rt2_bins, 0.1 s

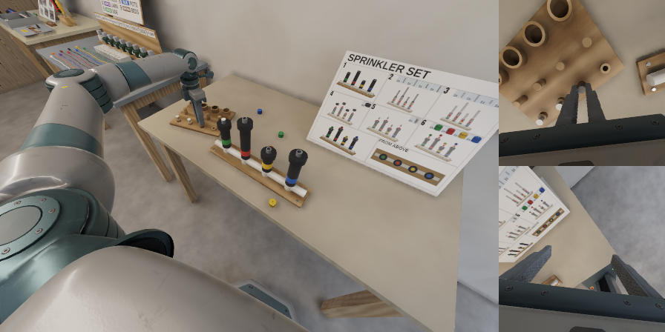R 603 -346 418, 0 0 -100, -83 -55 0, 128. L 640 576 48, 0 0 -100, -40 -92 0, 16. Base. Camera 123 38 571, 56 30 -77, 48 -88 0

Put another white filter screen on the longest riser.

0 128 128 128 128 128 128 0 128 128 138 128 128 128 229 128 128 128
